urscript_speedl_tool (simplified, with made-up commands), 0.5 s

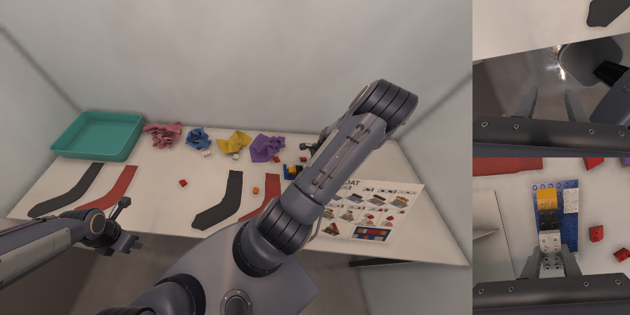R 373 717 449, 0 100 0, 8 0 100, 31. L -341 610 91, 0 100 0, 94 0 -35, 44. Base. Head -33 55. Camera 811, 0 82 58, 100 0 0

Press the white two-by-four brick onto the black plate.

right: speedl(in_tool([0.004, -0.003, 0.025, 0.00, 0.00, 0.00]), a=5)
right: rq_move(255)
left: speedl(in_tool([-0.001, -0.001, 0.000, 0.00, 0.00, 0.00]), a=5)
left: rq_move(153)
set_base([0.000, 0.000, 0.000])
set_head([0.00, 0.00])
